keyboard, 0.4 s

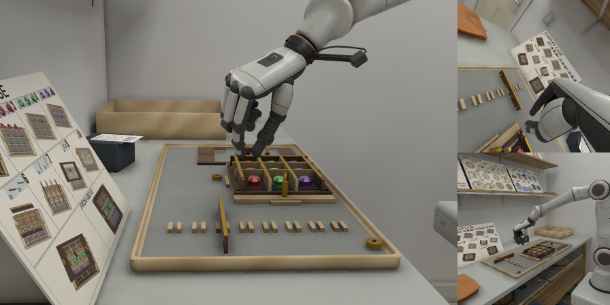R 43 202 885, -18 98 12, -84 -9 -53, 3, tips 22 49 176, 22 85 179, 9 62 105, -14 57 94, -30 56 85. Base. Camera 332, 0 23 97, 100 -2 0

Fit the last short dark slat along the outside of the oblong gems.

> a13 f5 s44 e10
